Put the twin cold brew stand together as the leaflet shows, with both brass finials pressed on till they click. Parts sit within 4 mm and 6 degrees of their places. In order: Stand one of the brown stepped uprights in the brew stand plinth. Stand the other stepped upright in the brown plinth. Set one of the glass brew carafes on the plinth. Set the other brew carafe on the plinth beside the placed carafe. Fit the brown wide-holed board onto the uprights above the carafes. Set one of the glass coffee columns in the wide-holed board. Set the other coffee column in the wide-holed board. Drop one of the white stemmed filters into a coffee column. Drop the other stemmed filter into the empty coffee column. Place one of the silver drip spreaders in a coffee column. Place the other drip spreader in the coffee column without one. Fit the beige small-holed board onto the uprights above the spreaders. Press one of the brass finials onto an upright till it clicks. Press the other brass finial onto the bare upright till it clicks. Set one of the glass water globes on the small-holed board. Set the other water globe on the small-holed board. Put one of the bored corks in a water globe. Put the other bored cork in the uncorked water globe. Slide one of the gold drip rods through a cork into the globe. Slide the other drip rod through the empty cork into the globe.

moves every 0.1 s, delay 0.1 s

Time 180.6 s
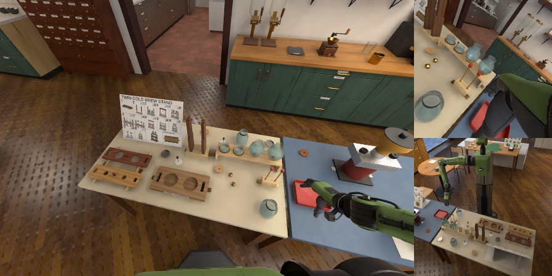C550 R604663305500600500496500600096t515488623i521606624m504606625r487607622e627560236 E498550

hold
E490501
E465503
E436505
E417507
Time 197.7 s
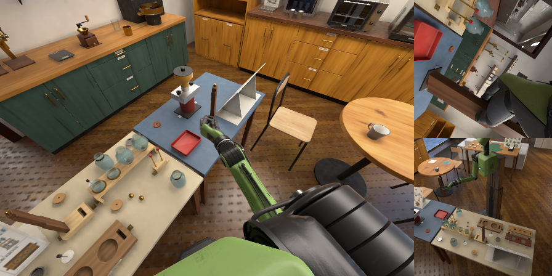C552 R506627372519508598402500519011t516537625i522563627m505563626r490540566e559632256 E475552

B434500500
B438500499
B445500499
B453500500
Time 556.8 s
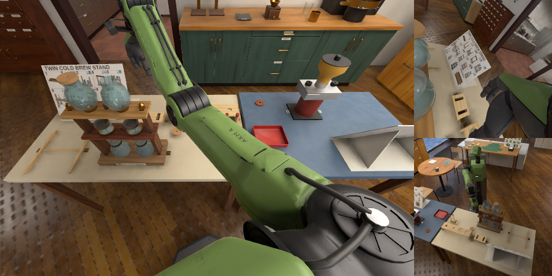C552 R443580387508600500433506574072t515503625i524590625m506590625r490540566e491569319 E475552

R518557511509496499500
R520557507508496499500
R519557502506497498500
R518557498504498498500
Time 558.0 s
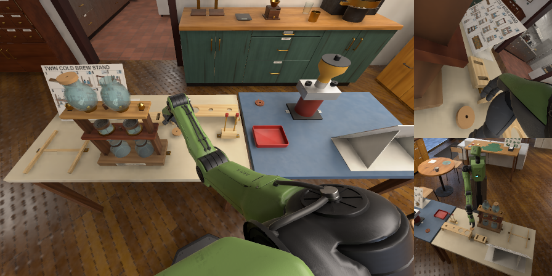C552 R458652388515598512428502569072t515503625i524590625m506590625r490540566e505608304 E475552

R498525506
R499512504502500500500
hold
hold
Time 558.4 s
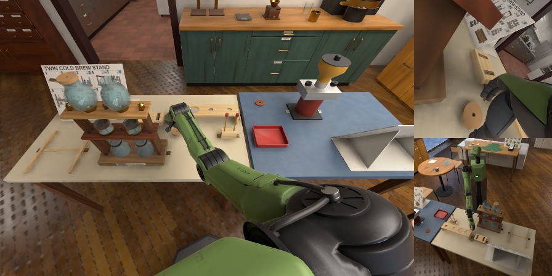C552 R458659390514598515428500569072t515503625i524590625m506590625r490540566e506607305 E475552

hold
R499508499
R499517499
R499518500
R500514501
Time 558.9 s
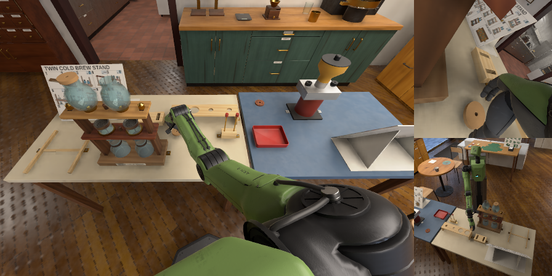C552 R458664390514598515428500569072t515503625i524590625m506590625r490540566e505607305 E475552

R500507500
hold
hold
Rt500504500i500495500m500495500
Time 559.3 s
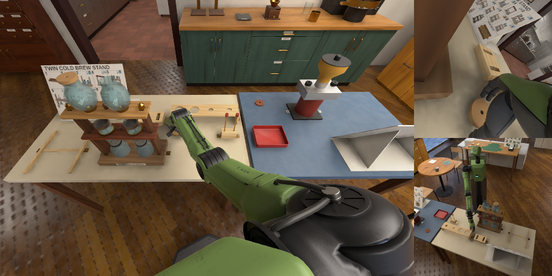C552 R458666390514598515428500569072t515503625i524590625m506590625r490540566e505607305 E475552

hold
Ri500495500m500495500
Rt500503500i500495500m500495500
Rt500503500i500495500m500495500
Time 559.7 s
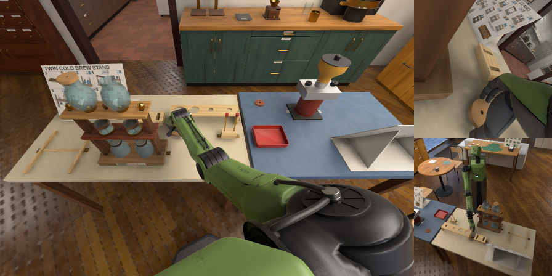C552 R458666390514598515428500569062t515507625i524584625m506584625r490540566e505607305 E475552

Rt500503500i500495500m500495500
Rt500503500i500495500m500495500
Rt500504500i500495500m500495500
Rt500504500i500495500m500495500
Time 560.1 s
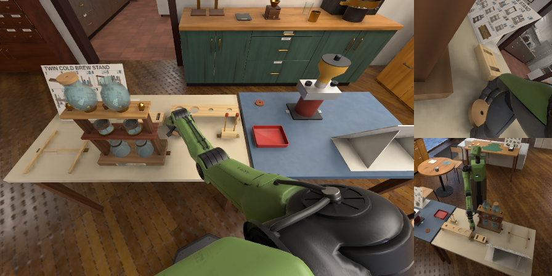C552 R458666390514598515428500569051t515511625i524577625m506578625r490540566e505607305 E475552

Rt500504500i500495500m500495500
Rt500500499i500499500m499500500
Rt500506499i499498499m500499499
Rt501512499i499496499m500497499r500500497
Rt501514499i499494499m500494499
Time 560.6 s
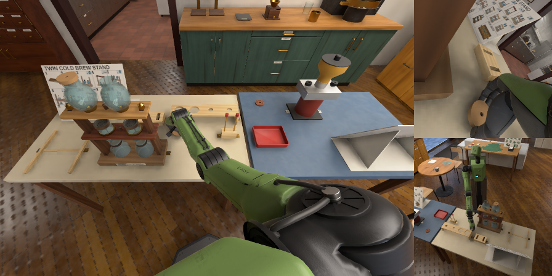C552 R458666390514598515428500569049t515512624i524575625m506576625r490540566e505607305 E475552

Rr500500497
Rt501513499i499492499m500492499r500500497
hold
Rm500493498r500500497
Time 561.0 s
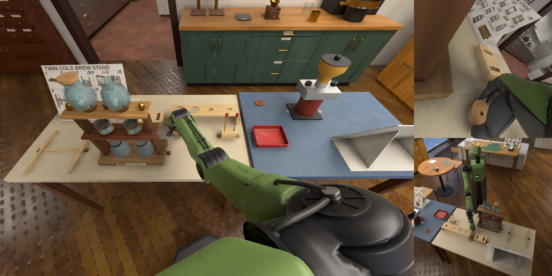C552 R458666390514598515428500569047t515513624i523574625m506575625r490540561e505607305 E475552

Rt500514498r500501497
R500496500
R500488500
R504479498500501500500i500493499r500501498
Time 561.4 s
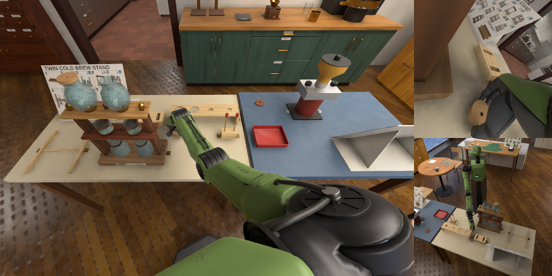C552 R458665390514598515428500569047t515513624i523574625m506575625r490541558e505607305 E475552

R512472496500502500500
R523470491500504500500
R533471486499507500500r500501499
R538470491499509500500
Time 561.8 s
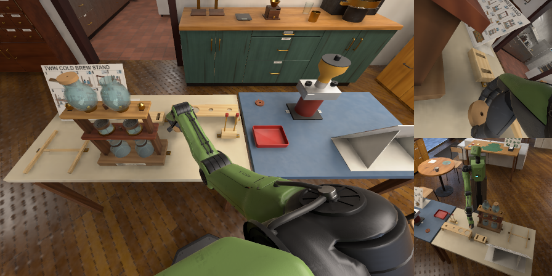C552 R464653387515598514431500572047t514513624i524574625m506575625r490542556e511614300 E475552

R537464507500511500500
R531462525500512500500
R522464538499511500500
R513471539499509500500
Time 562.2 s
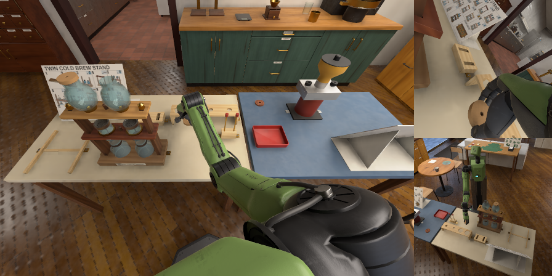C552 R478639392516598512443500582047t514513624i524574625m506575625r490543556e516610307 E475552

R508479531500506501500
R505487518
R503494508501501500500
R501498502
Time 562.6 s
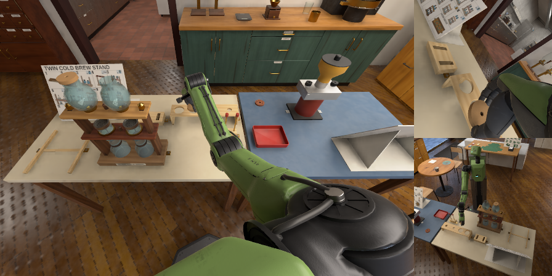C552 R481631403516598510449500586047t514513624i524574625m506575625r490543556e516602314 E475552

Rt502514498i499493499r500501500
hold
B496500504
B483500514
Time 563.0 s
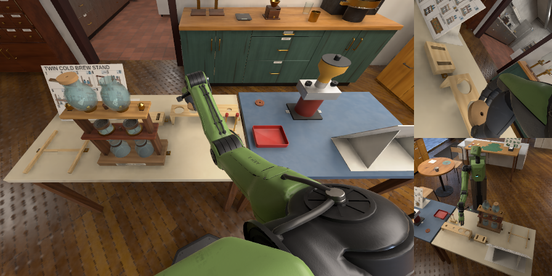C552 R481631403516598510449499586047t515513624i524574625m506575625r490543556e516602314 E475552

B467499527
R500497496 B455499537
B453498539
B460499534
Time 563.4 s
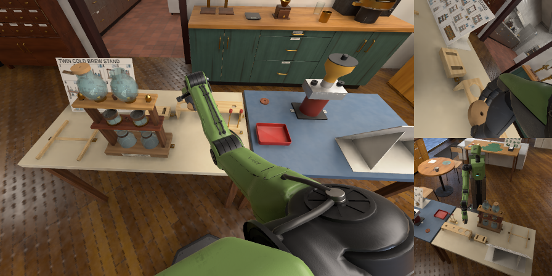C552 R481631403516598510449499586047t515513624i524574625m506575625r490543556e515602313 E475552

B475499522
hold
R500502503
hold
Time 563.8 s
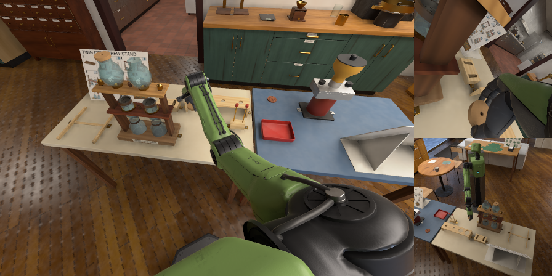C552 R481631404516598511449499586047t515513624i524574625m506575625r490543556e516602315 E475552

R500500500
hold
hold
hold
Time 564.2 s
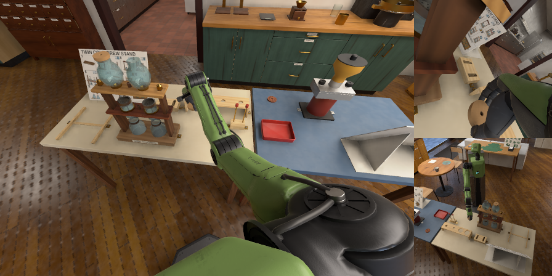C552 R481631404516598510449499586047t515513624i524574625m506575625r490543556e516602315 E475552

R495491503
R489478505500499501500
R482464508499498501500
R478457509499498502500t500514499
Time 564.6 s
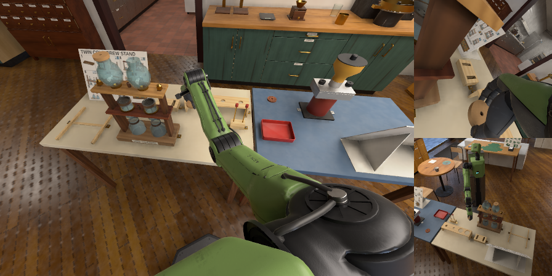C552 R478625405515598510448499586047t515513624i524574625m506575625r490543556e513596317 E475552

R476449508499497502500
R475447505499497502500
R475444503500496501500
R476444500500496501500
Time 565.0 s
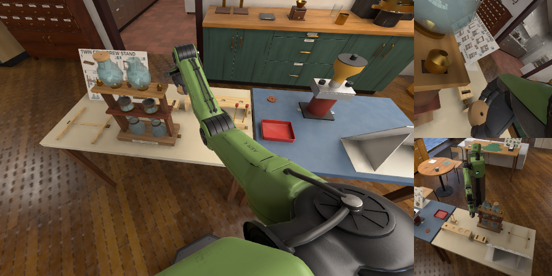C552 R467601408512599509444499583047t515513624i524574625m506575625r490543556e505580324 E475552

R477444497500495501500
R477445494500495500500
R477446490500495500500
R477446486500494500500
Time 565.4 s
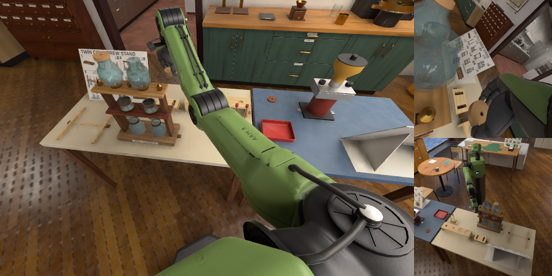C552 R457578406511599510438499579047t515513624i524574625m506575625r490543556e499563326 E475552

R476447483501493499500
R474450479501492499500
R469462474501490498500
R464475471501488497500
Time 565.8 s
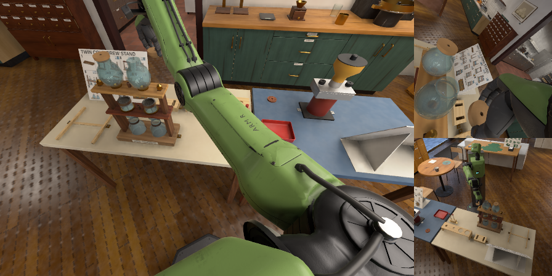C552 R448559399511599513431499572047t515513624i524574625m506575625r490543556e493548323 E475552

R467492473501489498500
R474503479501491499500
R484513487501493499500
R492514493
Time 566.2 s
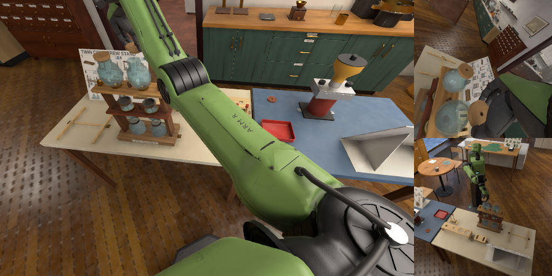C552 R436557389513598516421500561047t515513624i524574625m506575625r490543556e487549320 E475552

R497510496500498500500
hold
hold
hold
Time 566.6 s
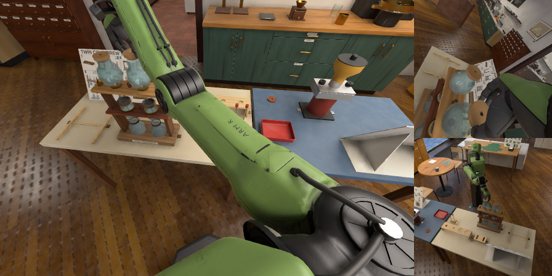C552 R435560388512598517419500559047t515513624i524574625m506575625r490543556e486552319 E475552

R498503501
R497505501
R498506501
R500507500
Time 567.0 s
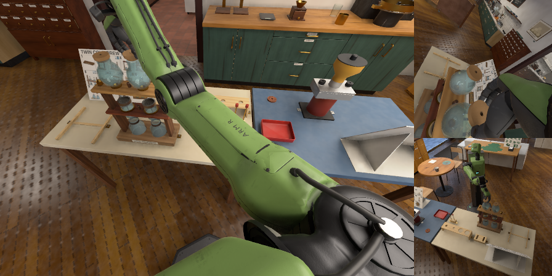C552 R434561388512598517419500559047t515513624i524574625m506575625r490543556e486552319 E475552

R501507500500500500500
R501506500
R500504500
R500502500
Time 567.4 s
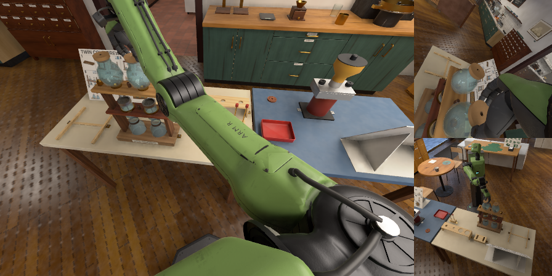C552 R434564388512598517419500559047t515513624i524574625m506575625r490543556e486555319 E475552

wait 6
Rt501507499i499496499m500497499
Rt500501500i500499500m500499500
Rt500498500i500502500m500501500
Rt500498500i500503500m500503500
Rt500497500i500504500m500504500
Rt500493500i500510500m500510500r500499502
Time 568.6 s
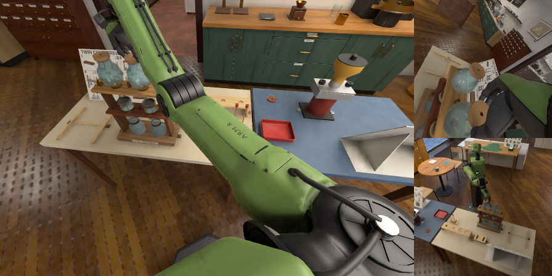C552 R434564388512598517419500559053t515510624i524577625m506578625r490543556e486555319 E475552

Ri500511500m500510500r500499505
Rt500497500m500508500r500499505
Rr500499505
Rr500499505
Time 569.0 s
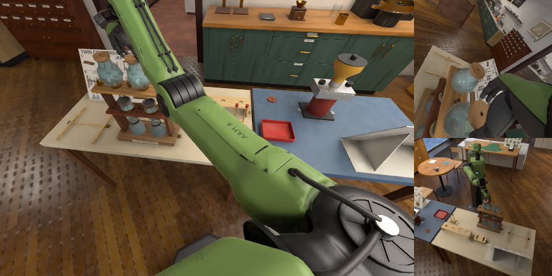C552 R434564388512598517419500559068t515505624i524588625m506588625r490542561e486555319 E475552

Rr500498504
Rr500499503
hold
hold
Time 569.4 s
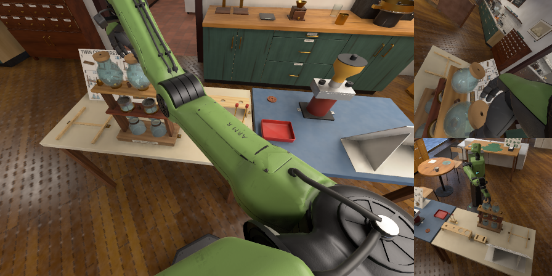C552 R434564388512598517419500559068t514505624i524588625m506588625r490540566e486555319 E475552

R500495500
R500485500500501500500
R506479504499505501500
R516480512497511503500
R529493522495516505500
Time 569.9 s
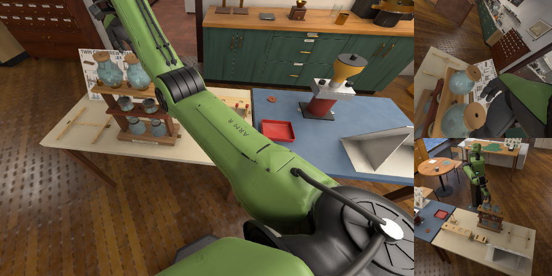C552 R436558389512598515422500563068t515505624i524588625m506588625r490541566e488548320 E475552

R540512529494520506500
R546527530493521506500
R548534528493521506500
R548535523494520505500
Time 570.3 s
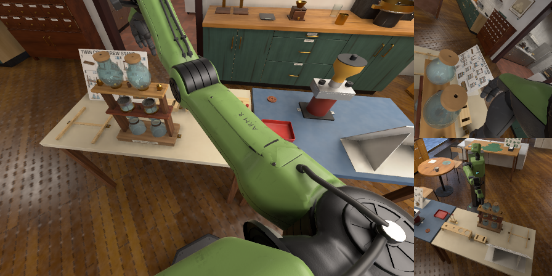C552 R454566401505600502447501585068t515505624i524588625m506588625r490541566e497553326 E475552

R548536520496519504500
R550537517496519504500
R551538514497519503500
R552537511497518502500
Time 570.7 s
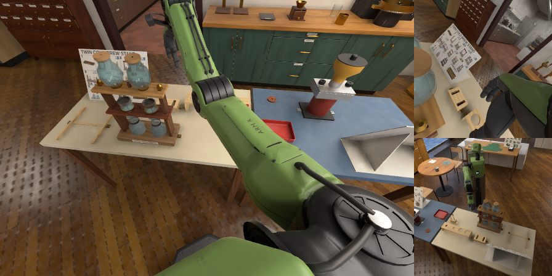C552 R472579408500600495469504595068t515505624i524588625m506588625r490541566e508567329 E475552

R552537507498518501500
R553536504499518501500
R553535501499517500500
R554533499499517499500
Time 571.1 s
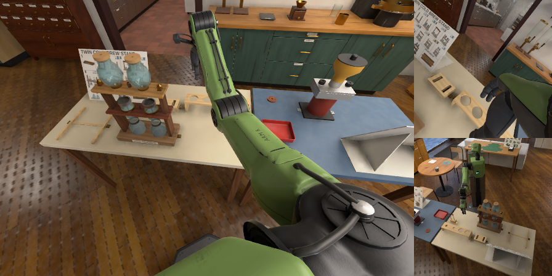C552 R493595411496600494495506600068t515505624i524588625m506588625r490541566e521581328 E475552

R555532496500517499500
R556532493501517498500
R555531490502517498500
R553529488502516497500
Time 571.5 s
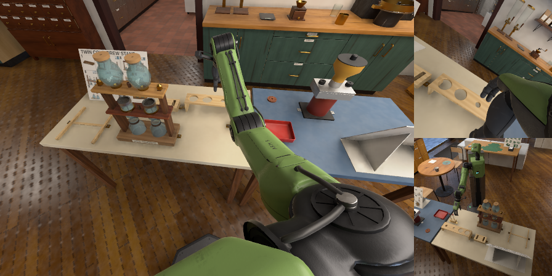C552 R519610408496600496523505597068t515505624i524588625m506588625r490541566e536594323 E475552

R550527487502514497500
R541524488502511497500
R527520491502507498500
R514514495501504499500
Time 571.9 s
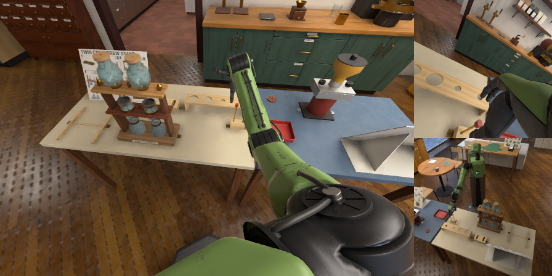C552 R535619404499600499538501593068t515505624i524588625m506588625r490541566e548602317 E475552

R506507497
hold
hold
hold
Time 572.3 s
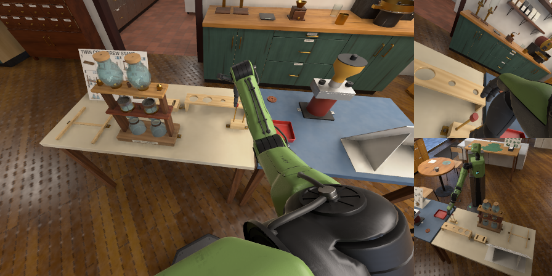C552 R537622403500600500540500592068t515505624i524588625m506588625r490541566e549603316 E475552

hold
R499509500503497499500t500504500i500495500m500496500
R499518500505495498500t500512500i500488500m500488500
R499520499504495498500t500512500i500488500m500488500
R499515500503497499500t500511500i500488500m500488500
